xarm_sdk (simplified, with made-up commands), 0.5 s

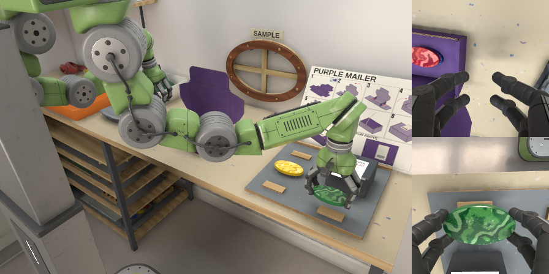R 413 -566 83, 0 0 -100, -1 100 0, 81, tips 19 -51 147, 18 47 147, -18 45 146, -18 -47 146. L 494 174 164, 14 -6 -99, -10 99 -7, 30, tips 18 23 146, 18 -23 146, -18 -23 146, -18 22 146. Base. Camera -288 -741 682, 65 57 -51, 63 -78 -7
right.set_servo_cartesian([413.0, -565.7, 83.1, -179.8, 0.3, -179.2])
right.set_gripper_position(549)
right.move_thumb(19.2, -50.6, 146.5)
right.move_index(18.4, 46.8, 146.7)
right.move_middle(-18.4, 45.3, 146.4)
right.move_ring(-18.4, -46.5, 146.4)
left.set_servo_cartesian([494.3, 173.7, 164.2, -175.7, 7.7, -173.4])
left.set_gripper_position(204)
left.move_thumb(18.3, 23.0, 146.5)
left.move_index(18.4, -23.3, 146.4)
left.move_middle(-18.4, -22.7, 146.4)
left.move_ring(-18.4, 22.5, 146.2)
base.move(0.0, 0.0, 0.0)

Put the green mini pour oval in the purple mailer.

right.set_servo_cartesian([449.8, -462.6, 119.5, -180.1, 0.0, -179.1])
right.set_gripper_position(448)
right.move_thumb(18.8, -42.2, 146.6)
right.move_index(18.4, 32.9, 146.3)
right.move_middle(-18.4, 33.8, 145.6)
right.move_ring(-18.4, -32.7, 145.6)
left.set_servo_cartesian([505.5, 178.0, 187.7, -168.5, -3.6, -161.2])
left.set_gripper_position(202)
left.move_thumb(18.3, 22.8, 146.3)
left.move_index(18.4, -22.6, 146.1)
left.move_middle(-18.4, -23.4, 146.2)
left.move_ring(-18.4, 23.1, 146.1)
base.move(-0.1, 0.0, 0.0)
